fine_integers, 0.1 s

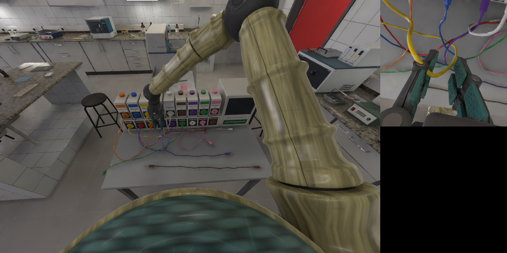R 697 155 192, 0 4 -100, -14 -99 -4, 30. Camera 130 -6 777, 67 -5 -74, -7 -100 0
69678,15496,19151,-30988,2161,16,2956

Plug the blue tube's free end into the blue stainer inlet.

67426,16360,18848,-31015,356,718,3007
